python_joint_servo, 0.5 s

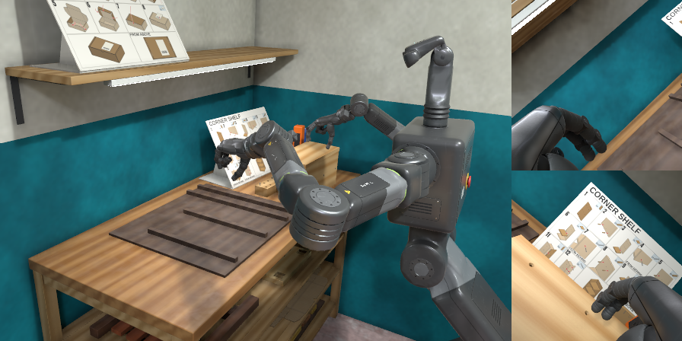R joints 31 63 -4 118 56 -78 25, 487 -373 207, 22 1 -98, 97 5 22, 70, tips 15 4 125, 23 89 125, 6 89 125, -10 40 66, -22 39 59. L joints 86 77 -68 126 58 -52 44, 496 270 272, 41 -11 -91, -88 23 -42, 38, tips 15 -20 124, 24 -73 125, 6 -73 125, -10 -40 66, -21 -39 60. Torso joints 263. Base. Camera -141 1244 689, 46 -82 -34, -86 -50 3
right.servo_j([0.534, 1.095, -0.069, 2.059, 0.970, -1.362, 0.428])
right.gripper.move(0.070)
right.move_thumb(0.015, 0.004, 0.125)
right.move_index(0.023, 0.089, 0.125)
right.move_middle(0.006, 0.089, 0.125)
right.move_ring(-0.010, 0.040, 0.066)
right.move_little(-0.022, 0.039, 0.059)
left.servo_j([1.505, 1.348, -1.193, 2.192, 1.020, -0.911, 0.760])
left.gripper.move(0.038)
left.move_thumb(0.015, -0.020, 0.124)
left.move_index(0.024, -0.073, 0.125)
left.move_middle(0.006, -0.073, 0.125)
left.move_ring(-0.010, -0.040, 0.066)
left.move_little(-0.021, -0.039, 0.060)
torso.move(0.263)
base.move(0.000, 0.000, 0.000)

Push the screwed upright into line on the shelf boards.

right.servo_j([0.162, 1.059, 0.135, 2.213, 0.822, -1.159, 0.479])
right.move_middle(0.007, 0.088, 0.124)
right.move_little(-0.021, 0.039, 0.059)
left.servo_j([1.505, 1.348, -1.193, 2.192, 1.019, -0.912, 0.761])
left.move_index(0.024, -0.074, 0.125)
left.move_ring(-0.010, -0.040, 0.067)
